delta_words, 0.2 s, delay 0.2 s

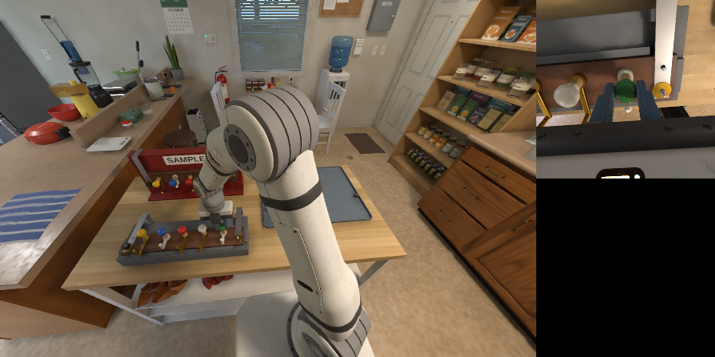R -180 603 384, 0 100 0, 100 0 9, 27. Base. Camera 730, 0 68 73, 100 0 0

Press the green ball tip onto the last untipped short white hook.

R up 2 tipaway 0 open 13 B500500500
